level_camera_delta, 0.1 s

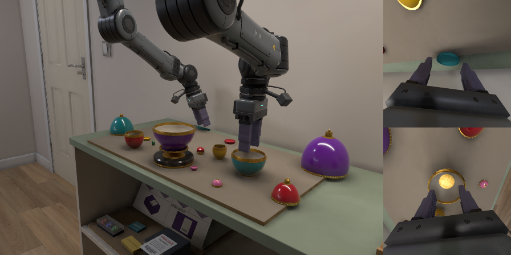R 158 241 749, 0 100 0, -56 0 -83, 52. L 56 296 1201, 35 93 -6, -29 17 94, 66. Base. Camera 335, 1 26 97, 100 -2 0

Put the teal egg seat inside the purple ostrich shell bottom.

R500500500 L504512499500500500500 B500500500
